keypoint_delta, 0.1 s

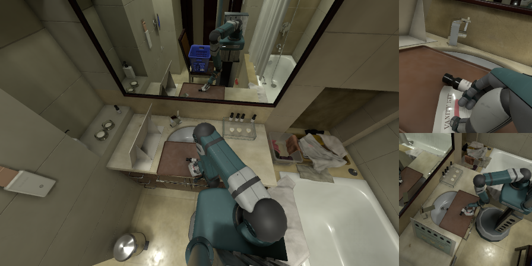R -32 955 351, -49 86 12, 1 -13 99, 22, tips 17 30 123, 21 65 124, 5 71 124. Base. Head 8 55. Camera 1754, 0 82 57, 100 0 0

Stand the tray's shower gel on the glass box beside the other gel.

R491498513521508496515510487t499501500i500499500m500498501 B500500500 E500500
